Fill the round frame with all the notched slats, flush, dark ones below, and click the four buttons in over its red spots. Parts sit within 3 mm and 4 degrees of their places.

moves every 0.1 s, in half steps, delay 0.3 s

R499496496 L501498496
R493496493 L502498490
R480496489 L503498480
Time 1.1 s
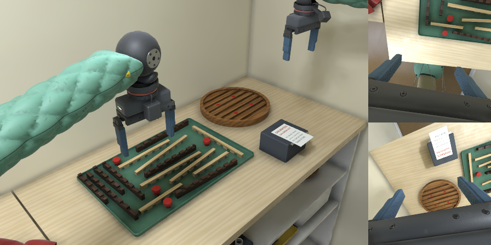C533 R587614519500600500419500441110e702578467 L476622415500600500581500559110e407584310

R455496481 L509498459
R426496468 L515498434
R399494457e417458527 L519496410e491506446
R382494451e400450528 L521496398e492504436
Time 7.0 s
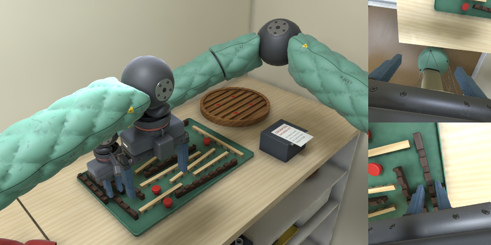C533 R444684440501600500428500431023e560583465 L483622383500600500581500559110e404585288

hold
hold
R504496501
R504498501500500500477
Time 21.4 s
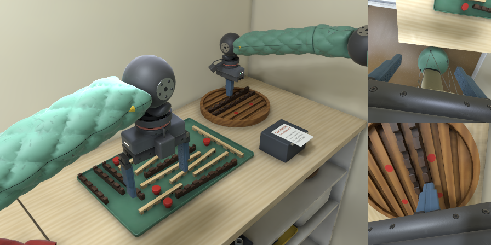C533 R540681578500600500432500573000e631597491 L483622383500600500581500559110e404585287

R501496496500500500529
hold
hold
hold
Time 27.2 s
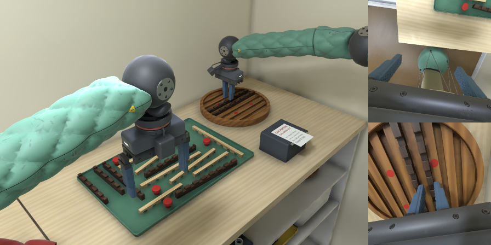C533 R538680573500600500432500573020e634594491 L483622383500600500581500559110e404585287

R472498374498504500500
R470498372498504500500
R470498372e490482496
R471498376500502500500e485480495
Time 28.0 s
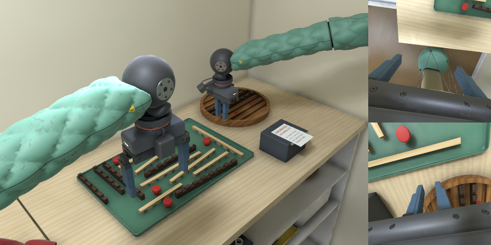C533 R527678524500600501435499576024e642581487 L483622383500600500581500559110e404585287

R470498374500504500500e460486498
R472498374e454486497
R472498374498502500500e450486496
R471498376498504500500e446488495
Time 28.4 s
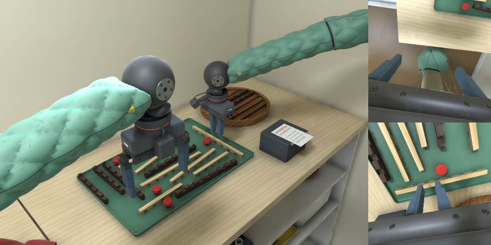C533 R521678501500600501436500577024e639578486 L483622383500600500581500559110e404585287

R473498388e444488495
R480502408
R487506433
R496512465
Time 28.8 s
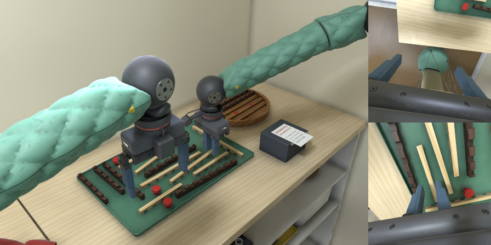C533 R515678476500600501438500578024e631573485 L483622383500600500581500559110e404585287

R500510486500502502500
hold
hold
hold
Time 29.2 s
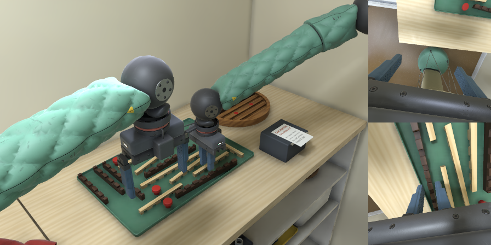C533 R511679462501600501438500579024e624571484 L483622383500600500581500559110e404585287

hold
hold
R504498501
R504500503
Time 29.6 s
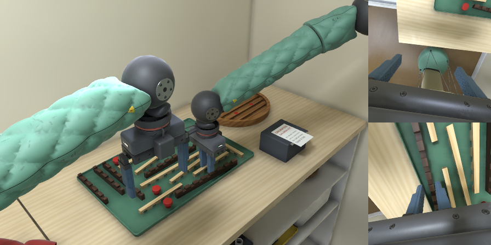C533 R511680461500600501439499579024e624572484 L483622383500600500581500559110e404585287

hold
hold
hold
R504510501
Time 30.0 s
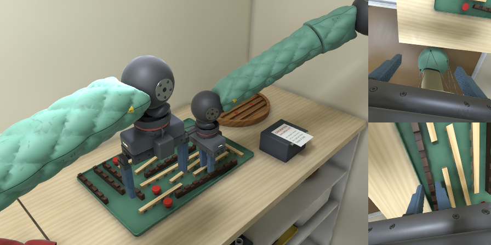C533 R511680461500600501439499579024e624572484 L483622383500600500581500559110e404585287

R506524503498498500500
R506536503
R506538503e481524507
R504528501
R502516498
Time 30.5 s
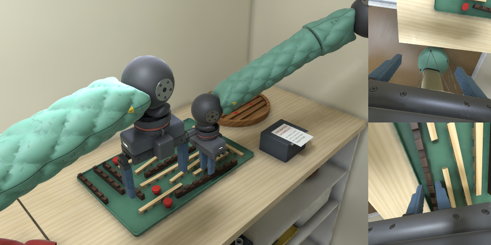C533 R511684462500600500438500579024e624573485 L483622383500600500581500559110e404585287

hold
R502502498
hold
R502498500500500500477
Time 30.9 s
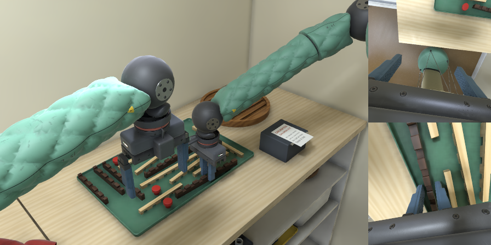C533 R512690462500600500438500579024e622576486 L483622383500600500581500559110e404585287

hold
hold
hold
hold
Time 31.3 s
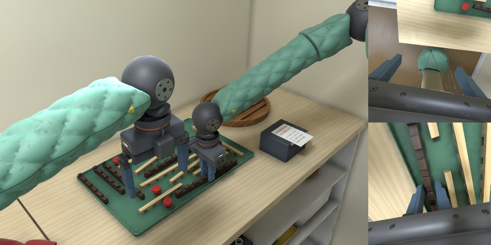C533 R512690462500600500438500579020e622576486 L483622383500600500581500559110e404585287

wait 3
R504486499
R504470501
R505444505
R510428516
R522434552e539486496
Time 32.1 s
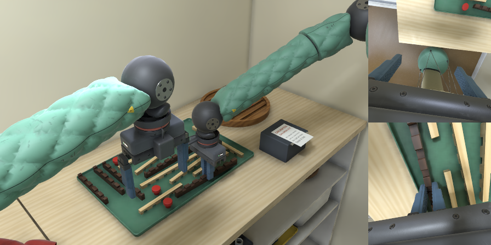C533 R512688462500600500438500579012e622576486 L483622383500600500581500559110e404585287

R536454589500498500500e552502502
R544474615e556518507
R548490619500496500500e551524508
R548498619
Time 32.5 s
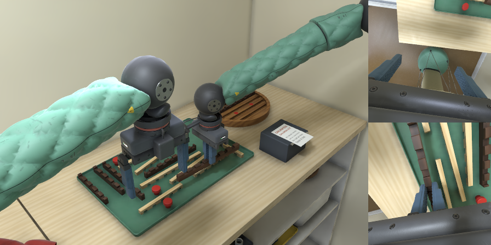C533 R514676469500600500438500579012e629572484 L483622383500600500581500559110e404585287

R548498619502496500500
R546496617
R546496617502496500500e519528507
R548496617e513522506
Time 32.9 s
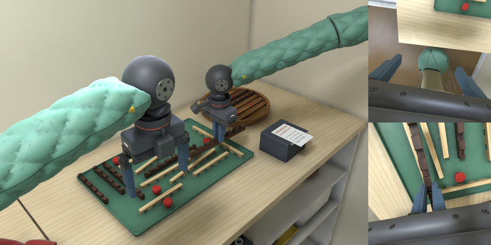C533 R523675493500600499436501577012e641575485 L483622383500600500581500559110e404585287

R546496615500498500500e505524507
R546496617500498500500e501528508
R546498617502496500500e494530509
R546496617e486528510
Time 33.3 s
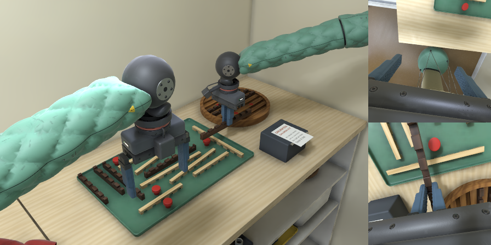C533 R534674521500600499435500576012e651580486 L483622383500600500581500559110e404585287

R546496617502498500500e480530511
R544498615502498500500e472530512
R543502610502496500500
R534512591
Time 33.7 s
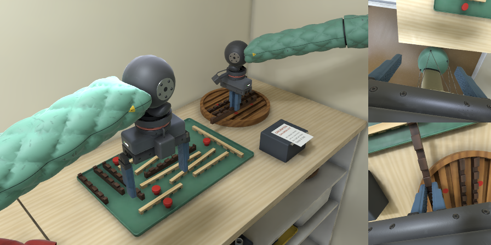C533 R542675542500600499433500574012e652584487 L483622383500600500581500559110e404585287

R524520563
R511522532
R505520509
R499510496
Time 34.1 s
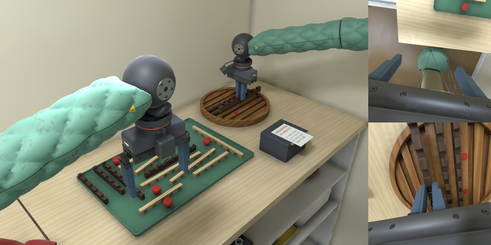C533 R550677563500600499432500573012e650589489 L483622383500600500581500559110e404585287

hold
hold
hold
hold
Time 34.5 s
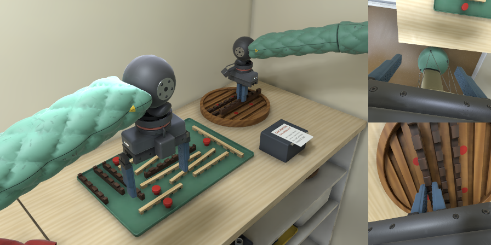C533 R551681566500600500432500573012e649592489 L483622383500600500581500559110e404585287

hold
hold
R499494496
hold
R499496496
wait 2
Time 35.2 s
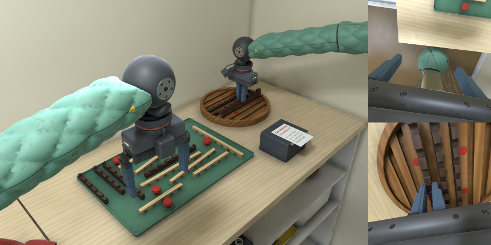C533 R551681566500600500432500573012e648592489 L483622383500600500581500559110e404585287

R500498498
R502502498
R503506496500498498500
R503506496
R500506498500500500500
R500506498
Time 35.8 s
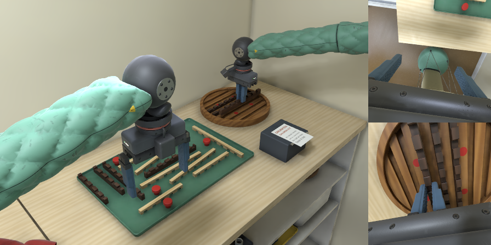C533 R551681566500600500432500573012e648592489 L483622383500600500581500559110e404585287

R500506498
R500504498
R500506498
R501506496
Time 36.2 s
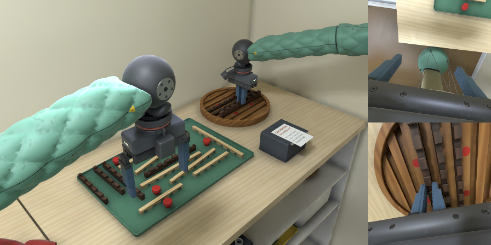C533 R551684566500600500431500573012e648594490 L483622383500600500581500559110e404585287

R501506496
R500506498
R500506498
R500504498
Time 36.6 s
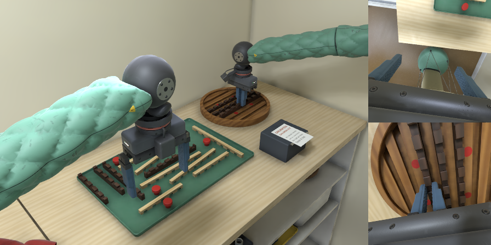C533 R551686566500600500431500573012e648595490 L483622383500600500581500559110e404585287

hold
hold
R501498496500500500510
R501498496500500500508
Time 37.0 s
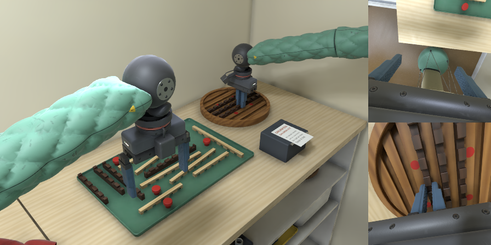C533 R551687566500600500431500573012e647595490 L483622383500600500581500559110e404585287

hold
hold
R502490498
R502478498
R494462489e480486499
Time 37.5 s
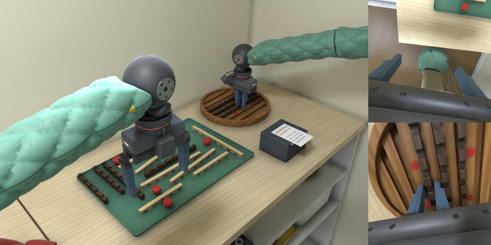C533 R551688565500600500431500573020e648595490 L483622383500600500581500559110e404585287

R478448472
R456450446500500500504
R436466421
R420482404
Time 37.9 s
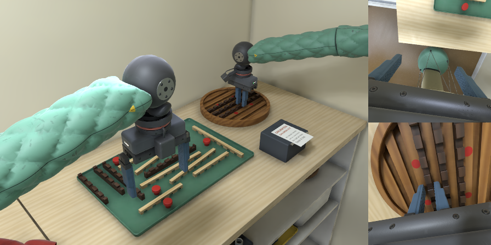C533 R550683564500600500431500573020e648591489 L484622383500600500581500559110e404585287

R417492399e445486501
R417498398500502500500e439486500
R417496398e435486500
R417496398
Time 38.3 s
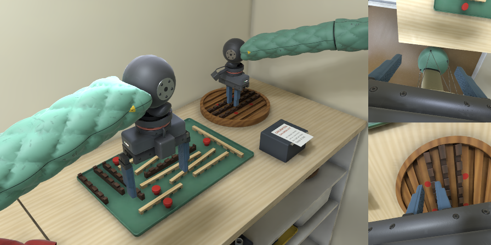C533 R539677551500600500431500573024e645588489 L483622383500600500581500559110e404585287

R419494400
R417498398
R419498400500502500500e420494495
R419496400e414492492
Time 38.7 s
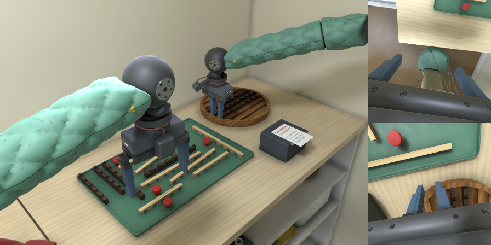C533 R522677531500600500432500574024e636583488 L483622383500600500581500559110e404585287

R419496400e412494490
R419498400e413498488
R421498402e409504487
R431498414e419506487
